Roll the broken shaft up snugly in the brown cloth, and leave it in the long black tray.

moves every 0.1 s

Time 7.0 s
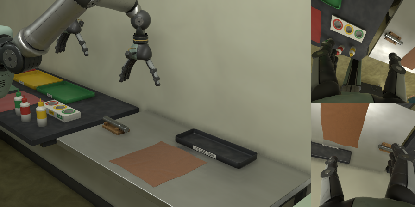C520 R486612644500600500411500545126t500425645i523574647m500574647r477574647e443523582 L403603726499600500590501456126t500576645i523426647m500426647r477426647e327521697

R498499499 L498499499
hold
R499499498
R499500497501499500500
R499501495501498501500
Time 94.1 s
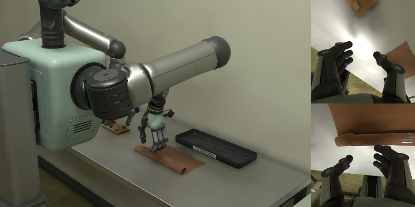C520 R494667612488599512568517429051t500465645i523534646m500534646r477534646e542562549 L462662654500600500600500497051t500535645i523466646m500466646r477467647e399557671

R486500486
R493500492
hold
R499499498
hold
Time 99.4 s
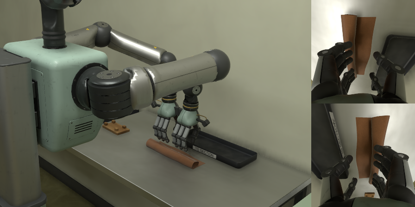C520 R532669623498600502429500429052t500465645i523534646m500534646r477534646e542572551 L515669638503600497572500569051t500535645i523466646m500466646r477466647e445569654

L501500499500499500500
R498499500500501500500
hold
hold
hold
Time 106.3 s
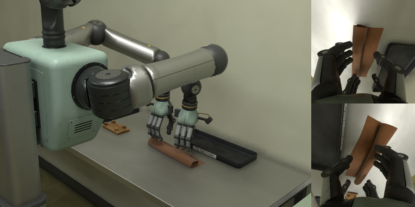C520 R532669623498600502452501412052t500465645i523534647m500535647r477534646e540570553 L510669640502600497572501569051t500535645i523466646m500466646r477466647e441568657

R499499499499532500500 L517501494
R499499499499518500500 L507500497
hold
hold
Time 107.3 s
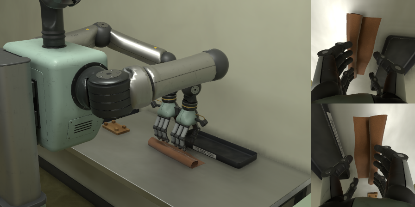C520 R531669623498600502428500431052t500465645i523534647m500535647r477534646e541572552 L514669639503600497572500569051t500535645i523466646m500466646r477466647e445569654

hold
hold
L491497502
L481496504
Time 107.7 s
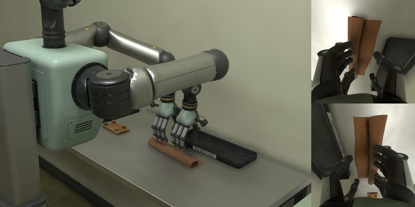C520 R532669623498600502428500431052t500465645i523534647m500535647r477534646e541572552 L512669640502600497572500569051t500535645i523466646m500466646r477466647e444569655

L467494508
R499499500500498500500 L456493512e464492522
R499499500501490500500 L450492514e457491523
R499499499501479499500 L447492514e454492521
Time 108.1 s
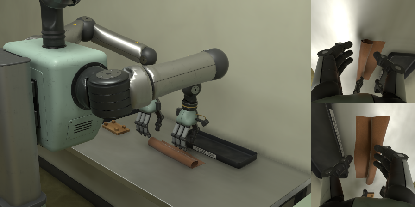C520 R532669624498600502433500426052t500465645i523534647m500535647r477534646e541572552 L496667645503600498572500569051t500535645i523466646m500466646r477466647e428565664

R499499499501466499500 L448492513
R499499498501456499500e495487504 L448492514
R499499499502451499500 L450493513
R499499499502448499500 L453493512
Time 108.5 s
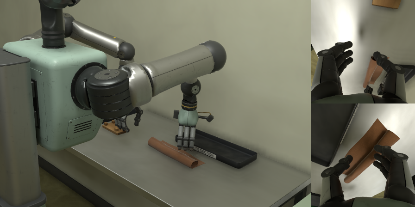C520 R531669623498600502498502400052t500465645i523534647m500535647r477534646e539567553 L471663652503600497572500569051t500535645i523466646m500466646r477466647e406563671

R499499499502447499500 L464494509
R500499499502449499500 L477496505
R501500498502457499500 L489498502
R500499498502469500500
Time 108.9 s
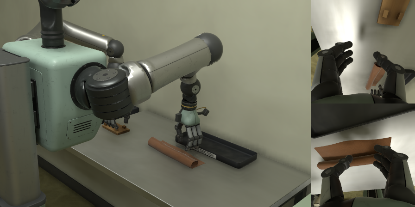C520 R531669623498600502562503421052t500465645i523534647m500535647r477534646e537561555 L462662654503600497572500569051t500535645i523466646m500466646r477466647e394563673

R500499498501483500500 L500499498
R500499499500494500500
R499499499500499500500
hold
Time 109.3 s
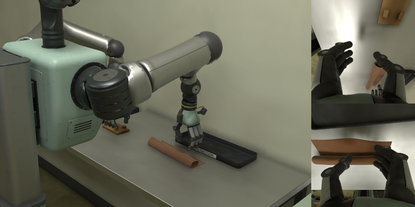C520 R531669623498600502570503428052t500465645i523534647m500535647r477534646e536560555 L462662654503600497572500569051t500535645i523466646m500466646r477466647e394563673

R499499499 L500499499
R492499498501500501500
R482498497502500502500
R468497497503500503500e501498498
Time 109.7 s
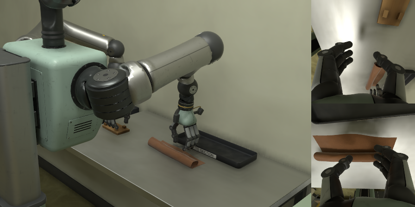C520 R526669623496600504569506428052t500465645i523534647m500535647r477534646e537560554 L462662654503600497572500569051t500535645i523466646m500466646r477466647e394563673

R457496497504500503500e501498498
R450496496505500504500e502501498
R451497496505500505500e501504500
R466502499503501504500
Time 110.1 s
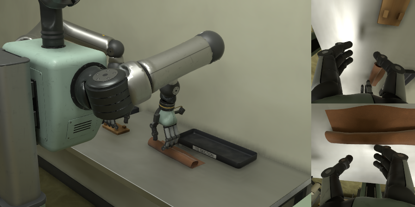C520 R507668623491599510569514429052t500465645i523534647m500535647r477534646e538559553 L462662654503600497572500569051t500535645i523466646m500466646r477466647e394563673

R483508504502500503500
R500512510
R512512513
R520507518
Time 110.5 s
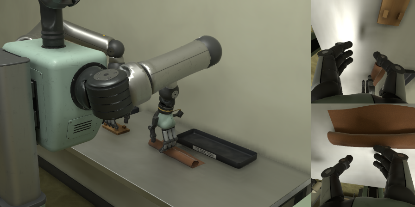C520 R506672628489599512568516429052t500465645i523533646m500535647r477534646e536563556 L462662654503600497572500569051t500535645i523466646m500466646r477466647e394563673

R525503522501500500500i500501500
R525503523
R525501521
R523493509499500499500
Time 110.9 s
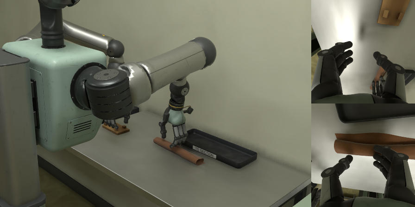C520 R516672637489599512568516429050t500465645i523534646m500533646r477534646e533565561 L462662654503600497572500569051t500535645i523466646m500466646r477466647e394563673

R521488493498500498500 L501499499
R524489477496500496500m500501500 L506499497
R528495467494500494500 L513500494
R524500471495500494500 L524502491
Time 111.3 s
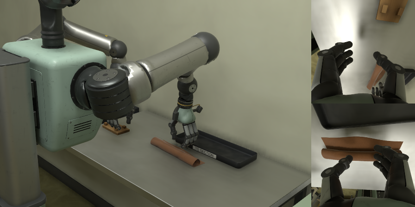C520 R528669627496600505569506428052t500465645i523534646m500534647r477534646e535561557 L466663653502600497572500569051t500535645i523466646m500466646r477466647e397564673

R516501480497502496500 L534504489e537499495
R508500490498510499500 L540505488e544500492
R502499496498521500500 L542505487e544503490
R500499499498534501500 L543505486e545506487
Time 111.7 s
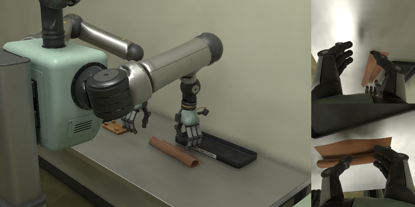C520 R531669624498600502552503414052t500465645i523534646m500534647r477534646e537561555 L484665648502600497572501569051t500535645i523466646m500466646r477466647e415564669

R499499499498543501500 L543506487e543506485
R499500498498550501500 L544505487
R500500498498552501500 L542505487
R500499499498553501500e504513498 L540505487
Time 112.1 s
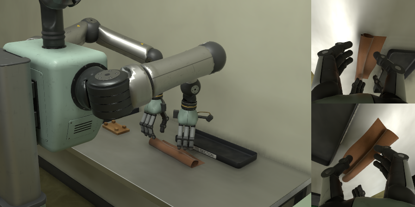C520 R531669624497600502479502402052t500465645i523534646m500534647r477534646e539567554 L503668643502600497572501569051t500535645i523466646m500466646r477466647e433566662

R499499499499550501500 L536504489
R499499499499542500500 L527503492
R499500499498533501500 L517501494
R499499500499517501500 L506500497
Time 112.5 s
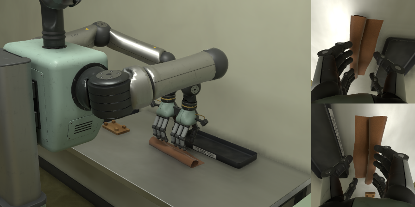C520 R531669624497600502429500429052t500465645i523534646m500534647r477534646e540572553 L514669640502600497572500569051t500535645i523466646m500466646r477466647e444569654

R498499499500505500500
hold
hold
hold
hold
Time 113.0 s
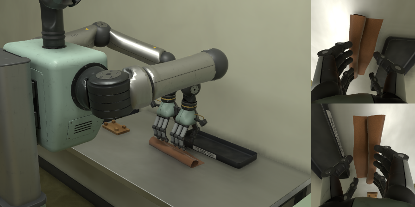C520 R531669624498600502428500431052t500465645i523534646m500534647r477534646e541572552 L514669640502600497572500569051t500535645i523466646m500466646r477466647e444569654

L491498502
L481497504
L467495508
R498499500500499500500 L457493511
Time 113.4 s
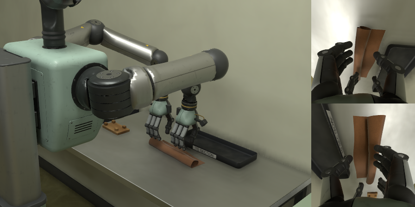C520 R531669624498600502428500430052t500465645i523534646m500534647r477534646e541572552 L504668642503600498572500569051t500535645i523466646m500466646r477466647e438568659

R499499500500490499500 L450492513e457492523
R499499499501479499500 L449492513e457491519
R499499499501466499500 L448492514
R500499498501456499500 L449492513
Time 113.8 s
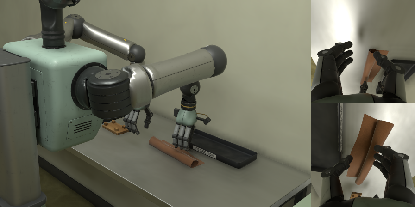C520 R531669624498600502460501408052t500465645i523534646m500534647r477534646e540570553 L482665649503600497572500569051t500535645i523466646m500466646r477466647e417564669

R500499499502451499500 L451492512
R499499499502448499500e493485505 L454493512
R499499499502447499500 L465494509
R500499499502448499500 L476496505
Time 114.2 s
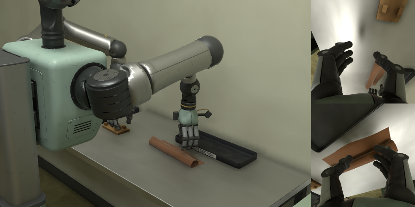C520 R531669624498600502528502404052t500465645i523534646m500534647r477534646e537563555 L465662653503600497572500569051t500535645i523466646m500466646r477466647e397563673

R500499498502458499500 L489498501
R500499498501469500500
R500499498501483500500
L500499499
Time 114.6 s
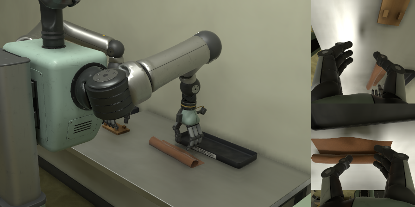C520 R531669624498600502569503428052t500465645i523534646m500534647r477534646e536560556 L462662654503600497572500569051t500535645i523466646m500466646r477466647e394564673

R500499499500499500500
R500499499
hold
R498500498
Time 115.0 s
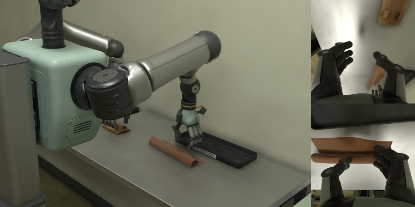C520 R531669624498600502570503428052t500465645i523534646m500534647r477534646e536560556 L462662654503600497572500569051t500535645i523466646m500466646r477466647e394564673

R492499498501500500500
R484498498502500501500
R471497498503500503500
R459496498504501504500
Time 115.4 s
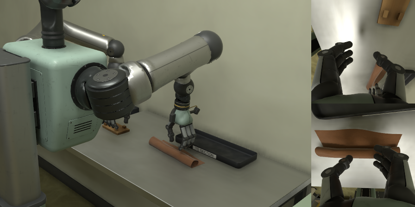C520 R524669624496600505570506428052t500465645i523534646m500534647r477534646e536559555 L462662654503600497572500569051t500535645i523466646m500466646r477466647e394564673

R452496498505501505500
R453497498505500505500
R465502500504500504500
R482507504502500503500
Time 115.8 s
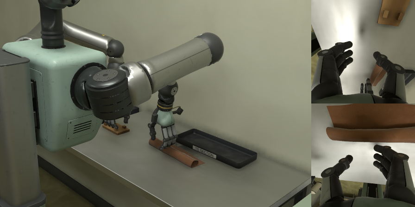C520 R504669624489599512568516429052t500465645i523534646m500534647r477534646e537561554 L462662654503600497572500569051t500535645i523466646m500466646r477466647e394564673

R497511508
R509513512
R519508517501500500500
R523502520
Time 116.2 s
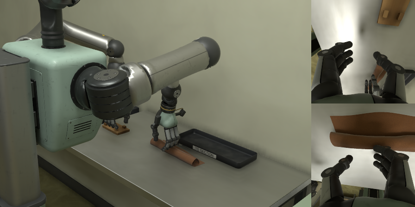C520 R509672631489599512568517429052t500465645i523532645m500534647r477534646e536565557 L462662654503600497572500569051t500535645i523466646m500466646r477466647e394563673

R524501521
R523499518i500502502
R522492506499500499500i500502502
R521487490497500497500i500500501 L501499498
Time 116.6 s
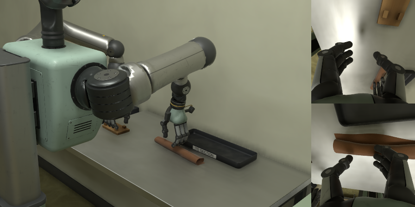C520 R519671637490599510568515428051t500465645i523535647m500534647r477534646e533565561 L462662654503600497572500569051t500535645i523466646m500466646r477466647e394564673

R525490476496500495500e503485493 L506499496
R528496469495500494500i500499499 L513500494
R524500474495500495500 L524502492
R516501484496501497500 L533504490e536499495
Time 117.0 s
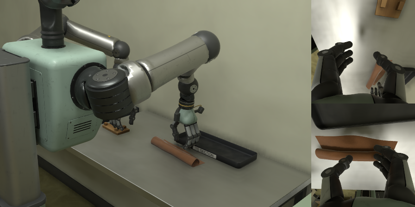C520 R529669626497600503569504428051t500465645i523533647m500534647r477534646e535560557 L470663652503600497572500569051t500535645i523466646m500466646r477466647e400564672

R507500491497510499500 L540505489
R502499497499521500500 L542505488
R499499498499534500500 L544505486
R499499498498544501500 L542505486
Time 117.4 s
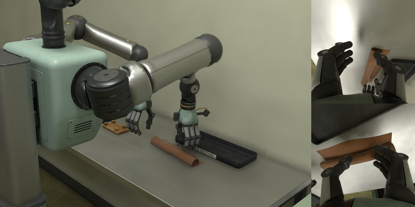C520 R530669625498600502544503410051t500465645i523534646m500534647r477534646e536562556 L486666648502600497572501569051t500535645i523466646m500466646r477466647e419565668

R500499499498550501500 L543505487
R500500499498553501500 L543506488
R499500499498553501500 L540505488
R500499499499551501500 L536504489
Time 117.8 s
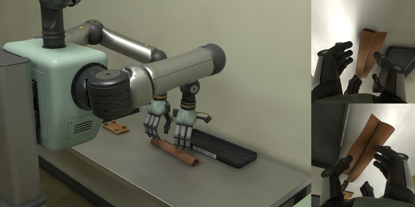C520 R530669625498600502460501409051t500465645i523534646m500534647r477534646e539569554 L507669642502600497572501569051t500535645i523466646m500466646r477466647e437568660

R500499499499541501500 L526502492
R499499498499531501500e499506502 L516502494
R498499499499518500500 L507501497e509500493
hold
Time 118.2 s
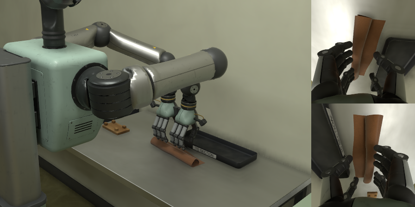C520 R530669625498600502428500431051t500465645i523534646m500534647r477534646e540571553 L514669640502600497572500569051t500535645i523466646m500466646r477466647e444569654

hold
hold
R496501493500502500500t500501500i500499500m500498500r500499500 Lt500499500i500501500m500501500r500502500
R493503487500505500500t500503500 L500499499i500500501m500500501r500501500
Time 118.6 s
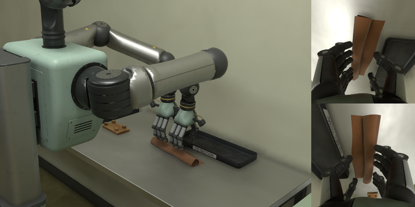C520 R529670623498600502426500432051t500465645i523533646m500533647r477533646e540572553 L513669640503600497572500569051t500535645i523467646m500467646r477467647e444569654

R492508483500506500500t500501500m500499500 Lt500494499i500503500m500503500r500503500
R492512484500505500500t500503500i500498500m500498500r500498500 L500499499500501500500t500499500i500501500m500501500r500501500
R495516491500503500500t500501500i500499500m500499500r500499500 L501499500t500499500m500501500
R499518498t500500501 L501499500500501500500t500492499i500505499m500505499r500505499
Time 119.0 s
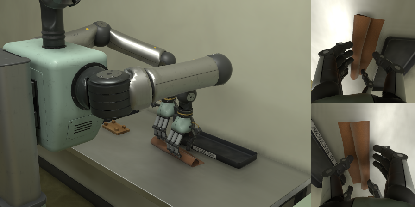C520 R527676618498600502422500437047t500467645i523532646m500532647r477532646e543575549 L514669640502600497573500568047t500532644i523468646m500468647r477468647e445569654

R503513502t500499500 L501500500500502500500t500500501i500501500m500502500r500501500
R504505505 L502500500t500497500i500502500m500502500r500502500
R504499505 L502499499500502499500t500503501r500499501
R505495505 L502499499500503499500t500502500
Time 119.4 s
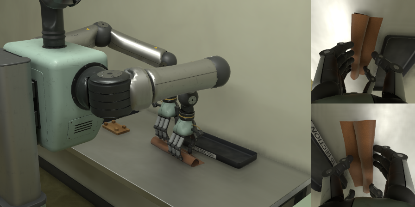C520 R529678620498600502422500437048t500466645i523532646m500532647r477533646e542577551 L515670640503600497575500566042t500530645i523470646m500470647r477470647e445569653

R506493505 L502499500
R506493505 L502499500501502500500t500501500
R506493506 L502499499m500499500
R506494506 L501499499500502500500
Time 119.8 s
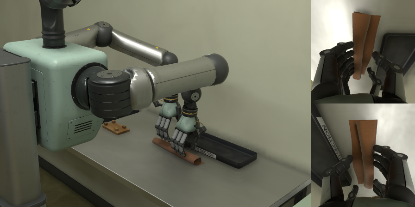C520 R532675623498600502422500437048t500466645i523532646m500532647r477533646e541576552 L517669640503600498577499564044t500532645i523470646m500470647r477470647e446569652

R505495506 L500499500
R505495506
R506495505 L500499499
R506496504
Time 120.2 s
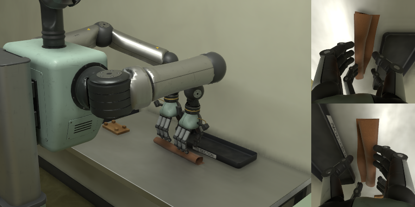C520 R535674626498600502422500437049t500466645i523532646m500533647r477532646e540575554 L517669640503600497577500563044t500532645i523470646m500470647r477470647e447569652

R503498503
hold
hold
L499500500500501500500
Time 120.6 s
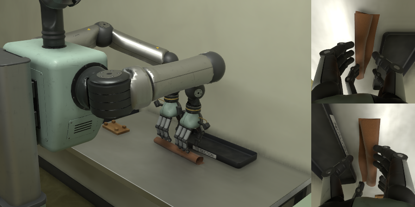C520 R535673626498600502422500437049t500466645i523532646m500533647r477532646e539575555 L517669640503600497578500563044t500532645i523470646m500470647r477470647e447569652

hold
L499499499500500500500
L499499499
Rm500498499
R500499500501500499500
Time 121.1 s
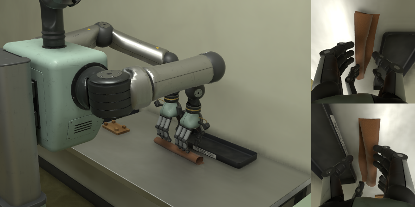C520 R535673626498600502422500437049t500466645i523532646m500533646r477532646e539575555 L517670640503600497578500563044t500532645i523470646m500470647r477470647e447569652

R502499502502500498500 L499500500
R504499504503500497500 L500500500500499500500
R506499505503500496500m500498500 L500501501500498500500
R506499505503500496500 L500502501
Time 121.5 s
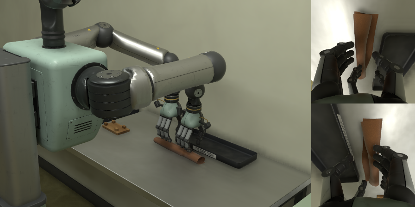C520 R538673628502600506423506437048t500466645i523532646m500532646r477532646e540575554 L517670641503600497577500564044t500532645i523470646m500470647r477470647e447569652

R505500504503500496500 L500501500500499500500
R503501502503501497500m500499501 L500500500
hold
Rr500500501
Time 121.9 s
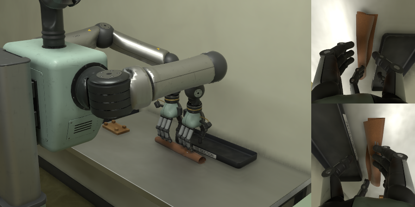C520 R539672630505599509422510438047t500466645i523532646m500530646r477532646e540574553 L517671641502600497576500565044t500532645i523470646m500470647r477470647e447570652

Rm500501501 L499499499
hold
Rm500502501r500501500 L500503500
Rm500503501r500502500 L501511500
